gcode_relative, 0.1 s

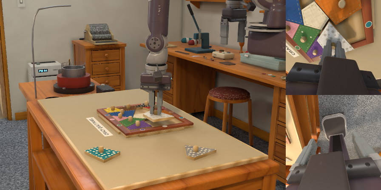R 349 -26 1103, 0 0 -100, 0 -100 0, 94. L 315 402 910, 0 0 -100, -76 -65 0, 13. Base. Camera -590 1209 1281, 74 -62 -26, -64 -77 0

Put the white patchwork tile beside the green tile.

T2 G91 G1 X0.0 Y0.0 Z-2.1 A-0.1 B0.1 C-0.2 S0.0
